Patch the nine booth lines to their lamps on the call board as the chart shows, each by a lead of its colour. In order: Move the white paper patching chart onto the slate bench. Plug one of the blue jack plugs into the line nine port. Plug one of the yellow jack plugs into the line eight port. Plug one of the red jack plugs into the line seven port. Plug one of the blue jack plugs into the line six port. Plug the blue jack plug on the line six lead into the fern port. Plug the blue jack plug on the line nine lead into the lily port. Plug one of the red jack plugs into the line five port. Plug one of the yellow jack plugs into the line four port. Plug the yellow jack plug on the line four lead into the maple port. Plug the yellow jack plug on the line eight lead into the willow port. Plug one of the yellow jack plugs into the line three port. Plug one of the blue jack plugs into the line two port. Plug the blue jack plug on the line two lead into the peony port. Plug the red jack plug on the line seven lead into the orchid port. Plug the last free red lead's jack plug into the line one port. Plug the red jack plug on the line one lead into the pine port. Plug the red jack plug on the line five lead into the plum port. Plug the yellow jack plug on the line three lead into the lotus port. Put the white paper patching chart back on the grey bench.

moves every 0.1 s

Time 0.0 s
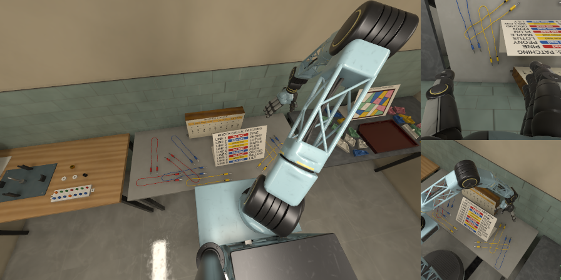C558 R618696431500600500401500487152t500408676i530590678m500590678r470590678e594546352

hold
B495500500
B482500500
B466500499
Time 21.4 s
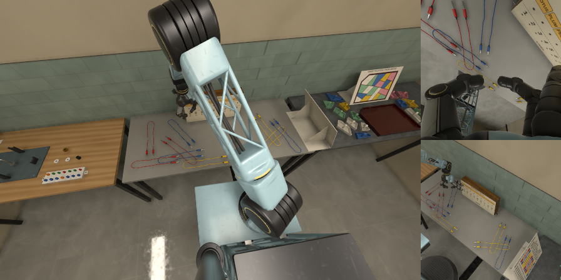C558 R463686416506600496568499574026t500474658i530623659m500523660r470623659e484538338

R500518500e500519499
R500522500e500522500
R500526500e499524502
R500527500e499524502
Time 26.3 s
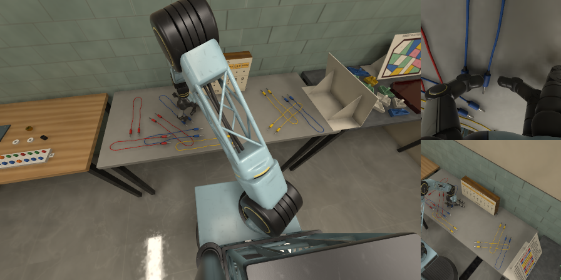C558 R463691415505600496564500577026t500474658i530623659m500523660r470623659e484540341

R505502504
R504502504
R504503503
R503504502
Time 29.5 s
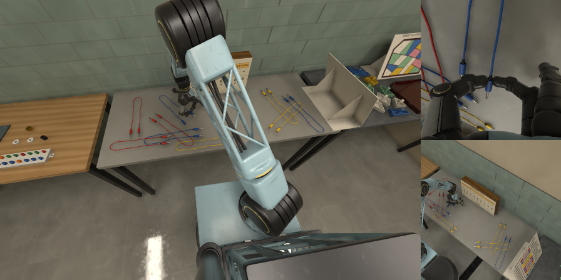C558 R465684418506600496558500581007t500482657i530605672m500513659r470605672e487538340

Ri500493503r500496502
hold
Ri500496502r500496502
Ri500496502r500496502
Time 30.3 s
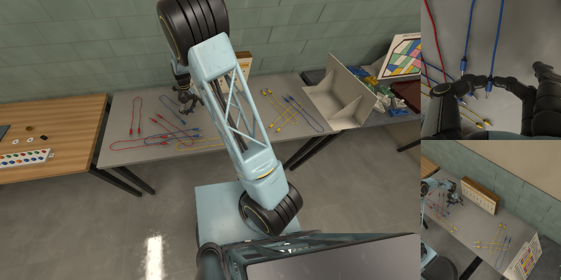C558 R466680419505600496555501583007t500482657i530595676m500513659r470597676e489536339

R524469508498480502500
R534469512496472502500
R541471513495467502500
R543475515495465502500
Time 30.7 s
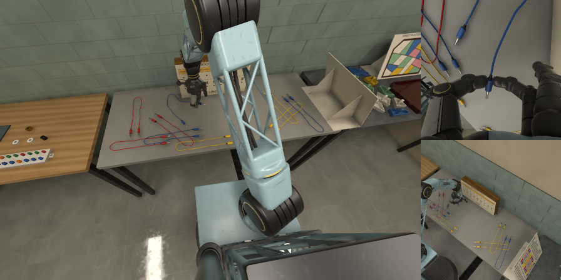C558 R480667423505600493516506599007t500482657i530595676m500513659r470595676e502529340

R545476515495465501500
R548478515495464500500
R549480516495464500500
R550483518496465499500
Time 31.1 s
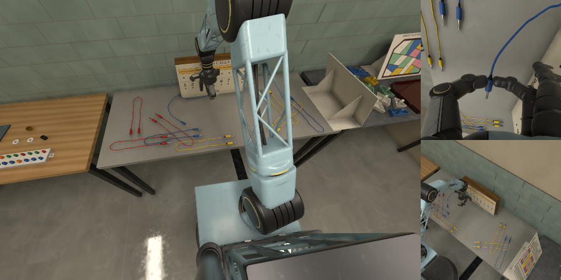C558 R500658430509599490465512593007t500482657i530595676m500513659r470595676e516526342

R552486520496465499500
R552490523496464498500
R554492526496464497500
R553495528497465497500
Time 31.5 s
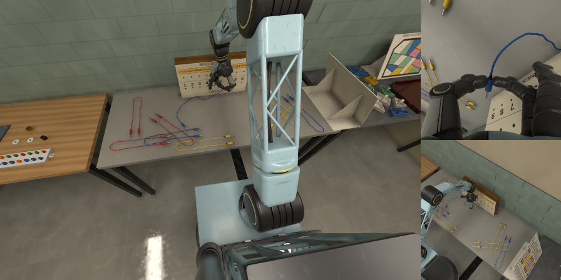C558 R522654439517598492424518562007t500482657i530595676m500513659r470595676e527527347

R552498530497465497500
R552506529498465496500
R549516526498464495500
R545526520499465495500
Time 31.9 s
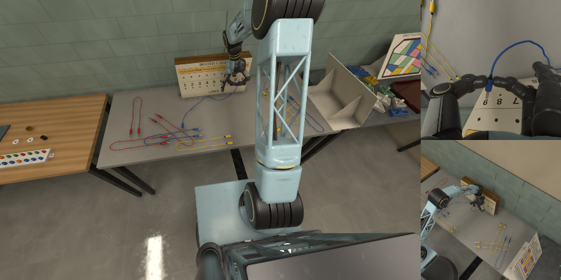C558 R544658451525597498404524516007t500482657i530595676m500513659r470595676e537531353

R541536514500465495500
R534539512501469496500
R525535513501475496500
R514524515502484497500
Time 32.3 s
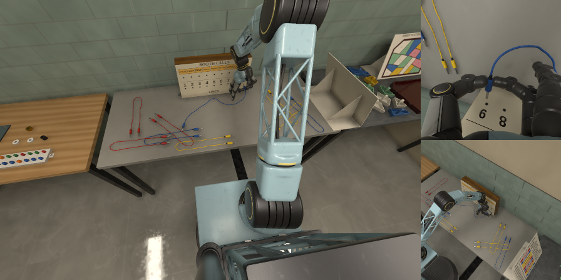C558 R557672457529595508407530477007t500482657i530595676m500513659r470595676e544537358

R505513514502492499500
R500504510501497500500
R499502506
hold
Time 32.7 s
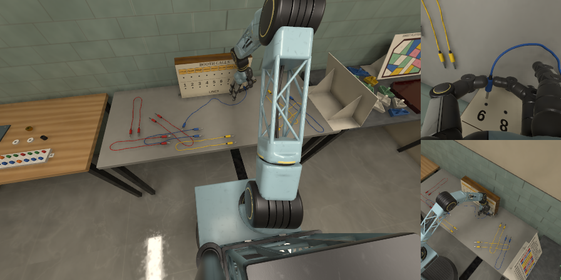C558 R558675461529595510409530473007t500482657i530595676m500513659r470595676e545540361

R499500500501500500500
hold
hold
hold
R500500501501500500500
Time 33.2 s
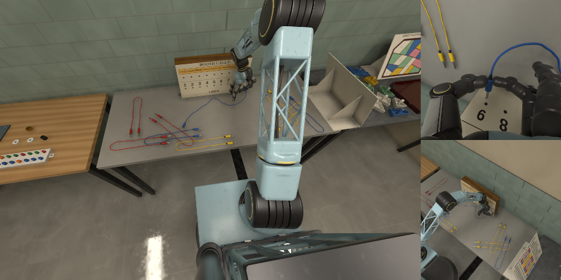C558 R557675461529595511409531474007t500482657i530595676m500513659r470595676e544540361

R498500503503501500500
R497500504504502501500
R498500504
R499499505
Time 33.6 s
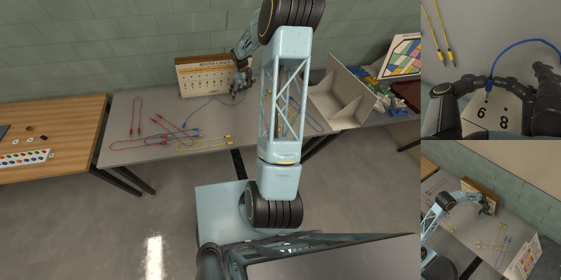C558 R557675463528595514408531477007t500482657i530595676m500513659r470595676e544539361

R499500505
R498500505
R499500505
R499500505
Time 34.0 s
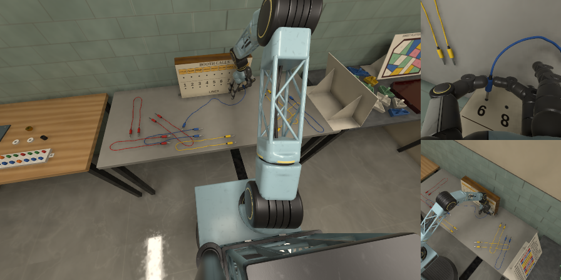C558 R556675465528595514408531476007t500482657i530595676m500513659r470595676e544541362

R499501505
R499501505
R499501504
R500501504
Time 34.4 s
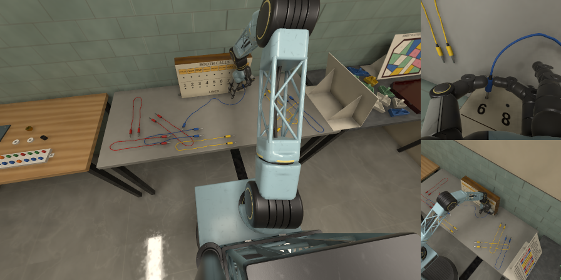C558 R556675467528595514408531476007t500482657i530595676m500513659r470595676e544542363

R499500505
R499500506
R499500505
R499499507
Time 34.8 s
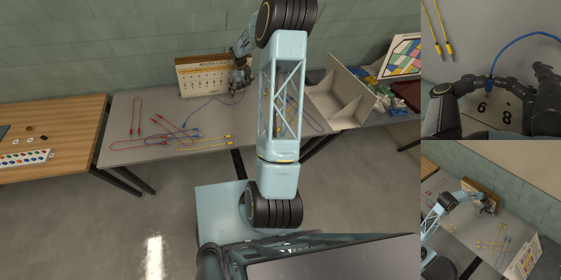C558 R556675468528595514408531477007t500482657i530595676m500513659r470595676e544543365

R499499508
R500500500
hold
hold
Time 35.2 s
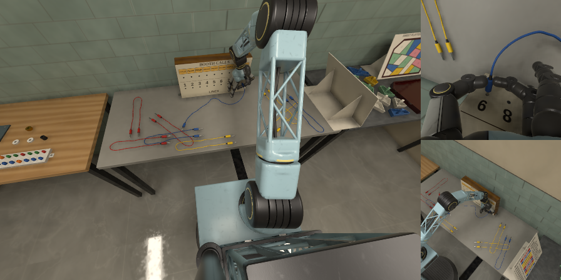C558 R556675469528595515408531476007t500482657i530595676m500513659r470595676e544543365

hold
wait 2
R500501499
R500501500
R500501501
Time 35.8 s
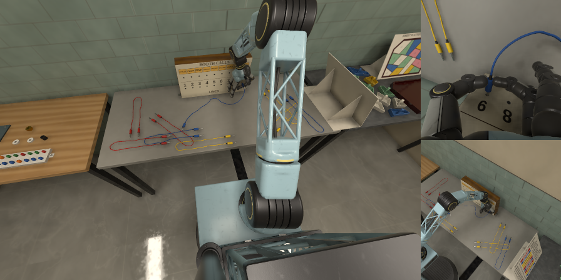C558 R556675469528595514408531476007t500482657i530595676m500513659r470595676e543544365

R500500502
R500500503
hold
R500501504501500500500
R499500504
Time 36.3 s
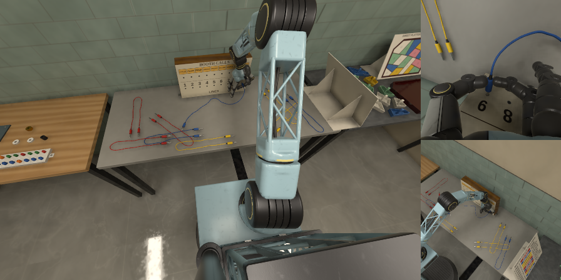C558 R556675470528595515408531477007t500482657i530595676m500513659r470595676e543544365

R499500504
hold
hold
R500501502500499500500t500510495m500484491r500499500
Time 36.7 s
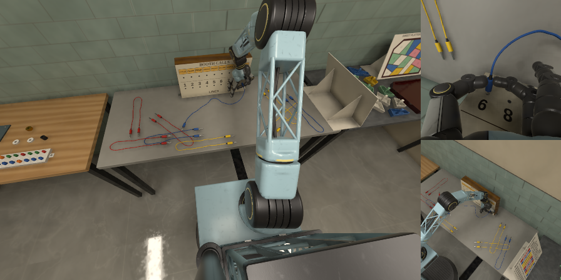C558 R555675470528595515408531477007t500482656i530595676m500513659r470595676e543544365

R500501501t500504498m500493496
R501501499502497501500t500499500m500499500r500501500
R502502497504495502500m500501500r500501500
R503503495504494502500t500499500
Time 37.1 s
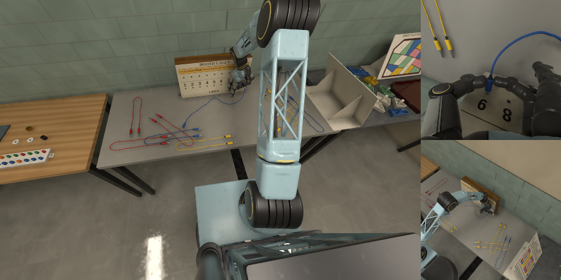C558 R556675470526595519408531474010t500481657i530595676m500514659r470596676e545542363

R503503494503495501500m500501500
R502502496t500498500m500501500
Rt500497500m500503500
Rt500496500m500502500
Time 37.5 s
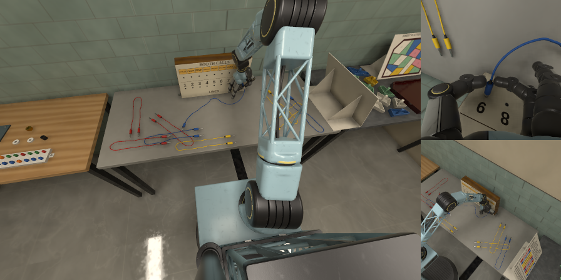C558 R556676468525594523409531471013t500479657i530595676m500516660r470596676e546540362

Rt500498500i500507497m500503500r500506497
R500500500t500503501i500530481m500499500r500529481
Rt500506501m500496500
hold
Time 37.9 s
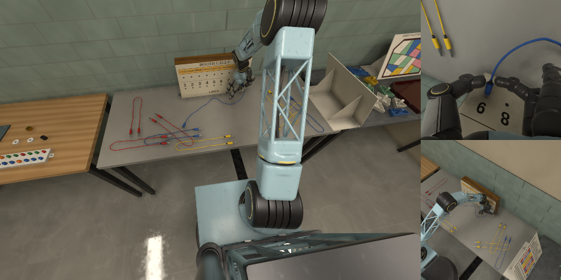C558 R556676468524594523409531471014t500479657i530617663m500516660r470618663e546540362

Rt500505501m500496501
Rt500499500m500499500
Rt500504498i500498502m500492496r500499501
Rt500509494i500494505m500484490r500495504
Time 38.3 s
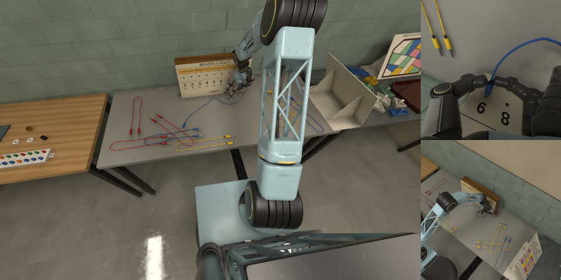C558 R556676468524594523409531471009t500481658i530624657m500514660r470624657e546540362

Rt500514492i500493506m500478486r500491507
Rt500514492i500492506m500479487r500492507
Ri500492506r500492506
R500499501t500514493i500492506r500492506
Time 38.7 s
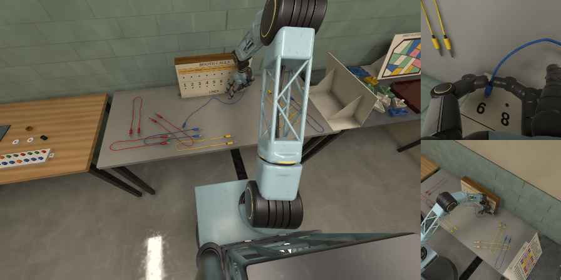C558 R556676468525594523409531471004t500483657i530615665m500511658r470616665e546540362

Ri500492505r500492505
R499500502i500492505m500479488r500492505
R499500504i500492505r500492505
R498500507i500492505r500492505
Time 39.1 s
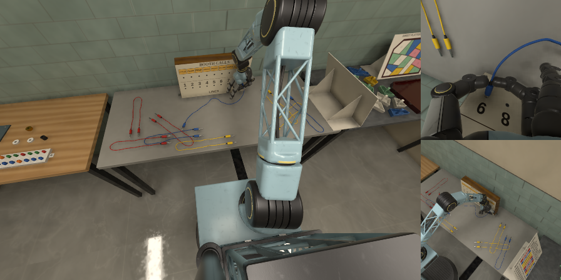C558 R556676468525594523409531471004t500484657i530606671m500511659r470606671e546540362

R498499508i500492504
R498500509
R497499511
R497500511i500496502m500478487
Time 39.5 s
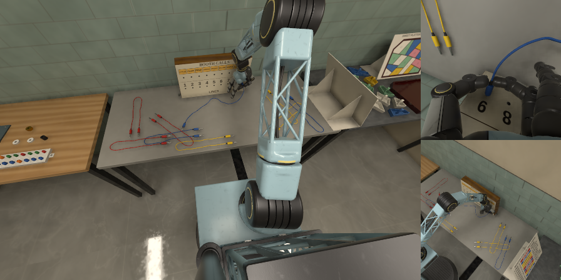C558 R556676471524594523409531471004t500484657i530598675m500511659r470600675e546541363

R497499510501500500500
R497500509
R497500510
R497500512
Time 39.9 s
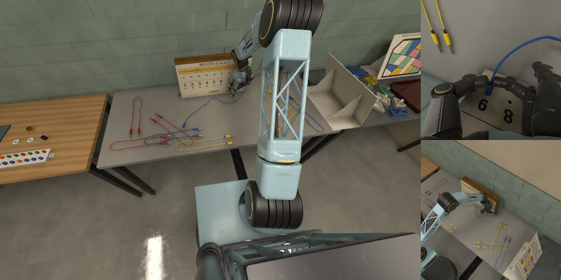C558 R556676472525594523409531471004t500484657i530595677m500512659r470600675e546542364

R496500514
R500501501
hold
hold
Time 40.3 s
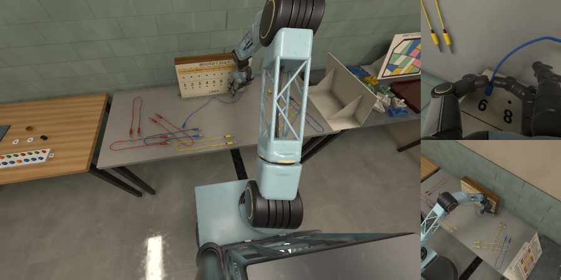C558 R556676471524594524410531471004t500484657i530595677m500511659r470600675e546542363

hold
hold
R499501502i500501499m500480488r500501499
R499501501t500505497i500512494m500490494r500510494
Rt500495500i500517491m500505500r500518488
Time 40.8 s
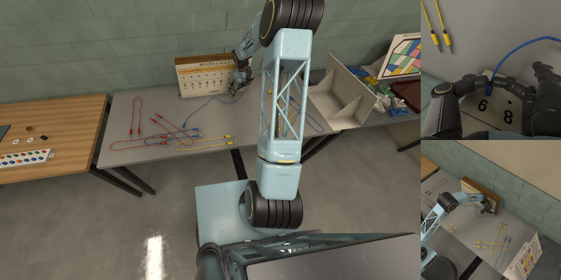C558 R556676471524594524409531471004t500484657i530597675m500511659r470602674e546542363

Rt500490501i500521487m500512501r500518488
Rt500490501i500516489m500513501r500513490
R500499500t500491502i500512490m500512502r500510491
R500492496t500496501i500510492m500505501
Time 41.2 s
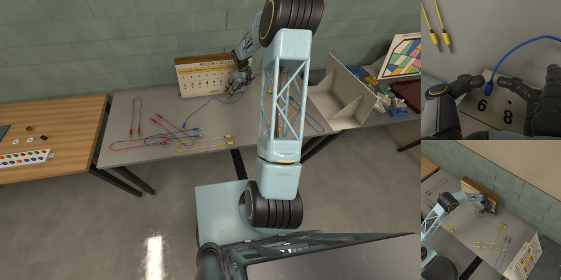C558 R556676472524594524409531471025t500475658i530619662m500523660r470620661e546542363

R500484491499499501500t500499500m500501500r500505496
R507478488498496502500m500499500
R517478487497494504500t500501500
R531485489497492505500m500499500e532489486
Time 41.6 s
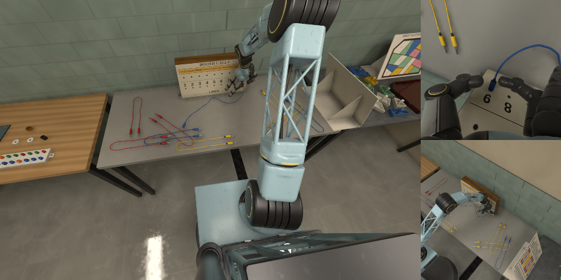C558 R559669467521595523410528466028t500474658i530625657m500524660r470625656e551536358

R540493491496490506500e540496490
R547501493495489506500
R555505493495490506500
R560508492495492506500
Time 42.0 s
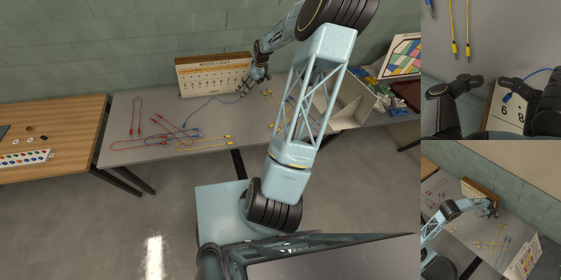C558 R577668464511598519414519452027t500474658i530625657m500524660r470625657e569537355

R563510493495494506500
R564511495496496506500
R565513496496497505500
R565512496496498504500
